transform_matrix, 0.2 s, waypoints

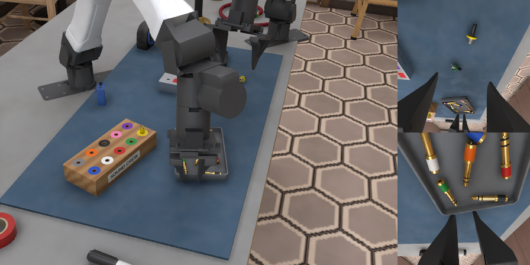R 492 -237 19, 30 -17 -94, 46 89 -1, 26. L 247 27 74, 24 -30 -92, 82 57 3, 75. Camera 1022 -548 583, -68 42 -60, 50 87 4
right matrix: -0.833 0.464 0.300 0.492 0.433 0.886 -0.167 -0.237 -0.343 -0.009 -0.939 0.019; gripper: 0.026
left matrix: -0.516 0.824 0.236 0.247 0.766 0.567 -0.302 0.027 -0.383 0.025 -0.923 0.074; gripper: 0.075

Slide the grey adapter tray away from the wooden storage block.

right matrix: -0.834 0.464 0.299 0.477 0.433 0.886 -0.168 -0.222 -0.342 -0.011 -0.940 0.019
left matrix: -0.516 0.823 0.237 0.248 0.766 0.567 -0.304 0.027 -0.384 0.025 -0.923 0.074
